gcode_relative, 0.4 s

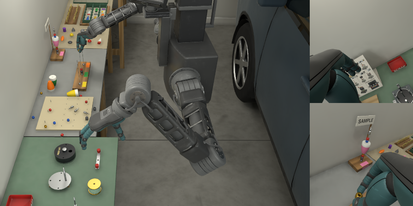R 491 -551 202, 31 14 -94, 40 -92 -1, 3, tips 15 34 125, 16 59 125, 6 44 69, -10 41 62. L 382 529 552, 0 0 -100, -100 0 0, 96, tips 15 12 123, 21 -106 124, 4 -106 125, -13 -107 122. Base. Camera 375 1339 1389, -14 -75 -65, -99 15 4

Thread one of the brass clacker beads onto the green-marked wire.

T1 G91 G1 X0.4 Y0.0 Z-33.6 A0.0 B0.0 C0.0 S0.0
